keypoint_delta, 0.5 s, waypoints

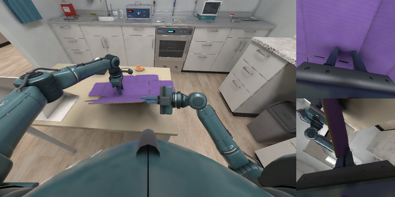R -18 330 285, -96 19 19, 2 74 -67, 3. L -183 472 488, 2 100 -1, 1 -1 -100, 41. Base. Head 0 49. Camera 1295, 0 75 66, 100 0 0

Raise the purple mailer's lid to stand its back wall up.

R505498482499467518497510485 L493509501495502510494499501 B500500500 E501500
